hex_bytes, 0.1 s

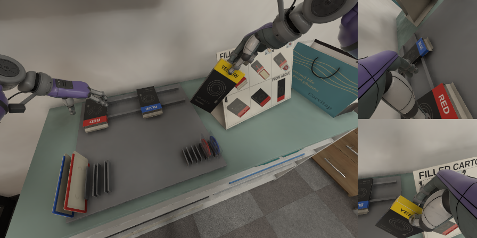R 155 224 390, -50 86 -13, 11 21 97, 8, tips 15 35 124, 23 58 125, 7 59 125, -10 43 56. L -332 375 379, -8 97 25, -91 3 -41, 96, tips 15 11 123, 24 -104 125, 7 -104 125, -10 -40 66. Base. Head -19 49. Camera 488, 0 76 65, 100 0 0

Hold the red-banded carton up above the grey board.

7DA80C73880676775CFFF80080080080080080080080080080080080081581C8357E9815843000800800800800800800800800800800800800800800800800800
